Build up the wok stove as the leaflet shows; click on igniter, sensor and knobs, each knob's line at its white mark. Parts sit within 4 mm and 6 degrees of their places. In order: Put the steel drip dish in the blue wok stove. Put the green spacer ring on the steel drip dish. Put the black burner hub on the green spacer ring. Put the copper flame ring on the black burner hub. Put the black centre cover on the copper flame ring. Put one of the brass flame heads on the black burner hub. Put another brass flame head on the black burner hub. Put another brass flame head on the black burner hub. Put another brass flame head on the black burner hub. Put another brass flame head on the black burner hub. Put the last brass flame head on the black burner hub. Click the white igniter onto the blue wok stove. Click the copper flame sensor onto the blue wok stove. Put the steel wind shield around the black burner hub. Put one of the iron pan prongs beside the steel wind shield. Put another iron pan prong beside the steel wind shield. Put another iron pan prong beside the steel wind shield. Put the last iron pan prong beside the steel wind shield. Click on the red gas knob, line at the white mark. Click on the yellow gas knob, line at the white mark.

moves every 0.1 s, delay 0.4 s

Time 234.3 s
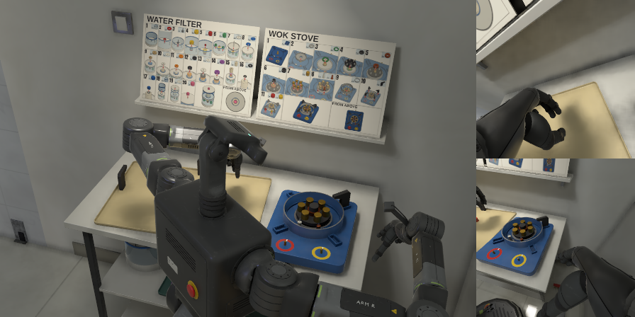C534 R603778549451586509537511592096t515488623i521606624m504606625r487607622l472604602e600743447 L498794667507600500510499400026t515474624i523433625m507432625r490459566l479460559e421735632

L467505543501505502500
L471505540500504502500
L475504535500504502500
L480505531501503501500
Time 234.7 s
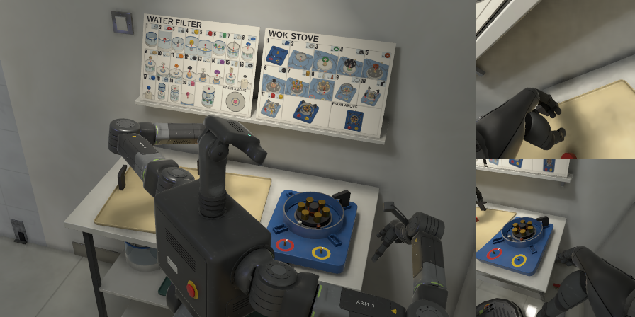C534 R602778549451586509537511592096t515488623i521606624m504606625r487607622l472604602e600743447 L484796682504600500503500400026t515474624i523433625m507432625r490459566l479460559e411733626

L485507524501502501500
L489509518501502501500
L494506510
L498501503
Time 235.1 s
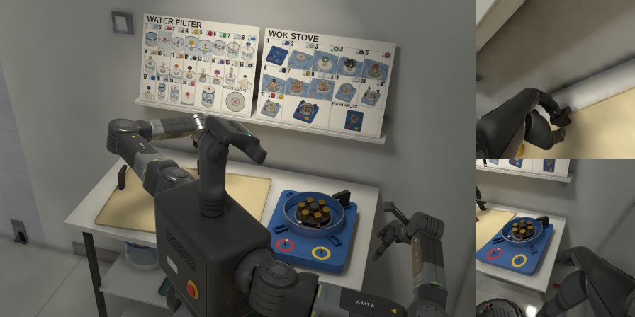C534 R602778550451587509537511592096t515488623i521606624m504606625r487607622l472604602e600743447 L471799701501600499496499400026t515474624i523433625m507432625r490459566l479460559e410732626

hold
L500498498
hold
hold
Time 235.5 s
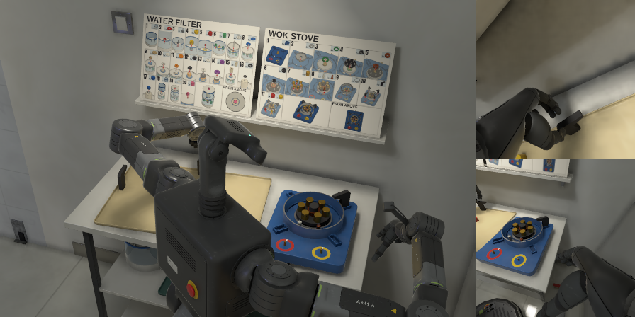C534 R602778550451587509537511592096t515488623i521606624m504606625r487607622l472604602e600743447 L467803707500600500494500400026t515474624i523433625m507432625r490459566l479460559e412733627

hold
L501499498
hold
L501499498
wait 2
